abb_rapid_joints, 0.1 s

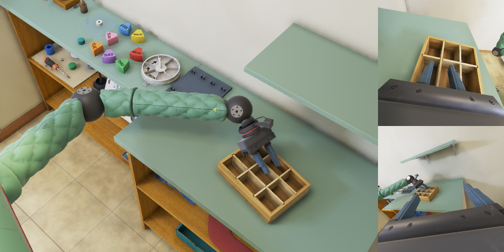R joints 1 26 67 144 -93 84 -6, 417 -551 1080, 96 29 -7, 28 -96 -7, 110. L joints 75 19 -76 85 -66 57 -50, 804 -210 893, -19 -80 -57, -97 23 0, 36. Torso joints 541. Base. Camera 96 -451 1979, 48 39 -78, 63 -78 0
T_ROB_R: MoveAbsJ [0.8,26.3,67.0,144.4,-93.1,83.9,-6.3], vmax, fine, tool0;
T_ROB_R: g_MoveTo 110.0;
T_ROB_L: MoveAbsJ [75.0,19.0,-76.0,84.7,-66.0,56.5,-50.1], vmax, fine, tool0;
T_ROB_L: g_MoveTo 36.1;
Set_torso [540.6];
Set_base [0.0,0.0,0.0];

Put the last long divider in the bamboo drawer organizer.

T_ROB_L: MoveAbsJ [76.4,20.0,-75.4,86.6,-65.6,57.1,-48.1], vmax, fine, tool0;
T_ROB_L: g_MoveTo 76.1;
